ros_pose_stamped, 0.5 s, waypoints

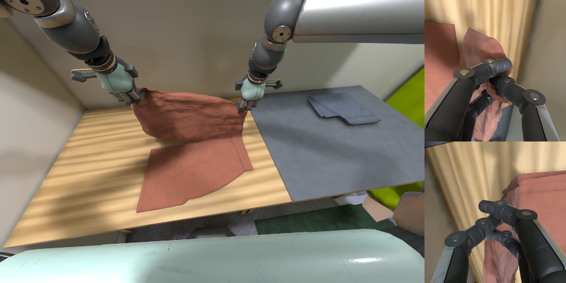R 589 -154 216, 34 3 -94, -94 -6 -34, 0, tips 0 -2 143, 23 -11 141, 0 14 149, -23 -5 142. L 553 232 295, 46 4 -89, 89 7 46, 0, tips 0 1 142, 23 11 141, 0 -13 150, -23 9 142. Base. Head -3 52. Camera 130 -3 574, 61 -3 -79, -5 -100 0
right_pose: {position: {x: 0.5894, y: -0.1540, z: 0.2156}, orientation: {x: -0.718, y: 0.674, z: -0.116, w: 0.129}}
right_gripper: {position: 0.0000}
right_thumb: {thumb_x: 0.0000, thumb_y: -0.0018, thumb_z: 0.1432}
right_index: {index_x: 0.0230, index_y: -0.0111, index_z: 0.1405}
right_middle: {middle_x: 0.0000, middle_y: 0.0143, middle_z: 0.1490}
right_ring: {ring_x: -0.0230, ring_y: -0.0052, ring_z: 0.1418}
left_pose: {position: {x: 0.5526, y: 0.2319, z: 0.2948}, orientation: {x: 0.661, y: 0.712, z: 0.175, w: 0.159}}
left_gripper: {position: 0.0000}
left_thumb: {thumb_x: 0.0000, thumb_y: 0.0009, thumb_z: 0.1424}
left_index: {index_x: 0.0230, index_y: 0.0108, index_z: 0.1409}
left_middle: {middle_x: 0.0000, middle_y: -0.0133, middle_z: 0.1502}
left_ring: {ring_x: -0.0230, ring_y: 0.0089, ring_z: 0.1422}
base: {forward: 0.0000, left: 0.0000, turn_left: 0.000}
head: {pan: -0.051, tilt: 0.908}

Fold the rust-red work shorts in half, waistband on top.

right_pose: {position: {x: 0.5829, y: -0.1543, z: 0.1996}, orientation: {x: -0.718, y: 0.673, z: -0.119, w: 0.132}}
right_thumb: {thumb_x: 0.0000, thumb_y: 0.0163, thumb_z: 0.1318}
right_index: {index_x: 0.0230, index_y: -0.0117, index_z: 0.1399}
right_middle: {middle_x: 0.0000, middle_y: -0.0076, middle_z: 0.1400}
right_ring: {ring_x: -0.0230, ring_y: -0.0061, ring_z: 0.1413}
left_pose: {position: {x: 0.5453, y: 0.2317, z: 0.2634}, orientation: {x: 0.663, y: 0.713, z: 0.168, w: 0.152}}
left_thumb: {thumb_x: 0.0000, thumb_y: -0.0150, thumb_z: 0.1325}
left_index: {index_x: 0.0230, index_y: 0.0117, index_z: 0.1399}
left_middle: {middle_x: 0.0000, middle_y: 0.0103, middle_z: 0.1396}
left_ring: {ring_x: -0.0230, ring_y: 0.0118, ring_z: 0.1398}
base: {forward: 0.0002, left: 0.0000, turn_left: 0.000}
head: {pan: -0.051, tilt: 0.906}
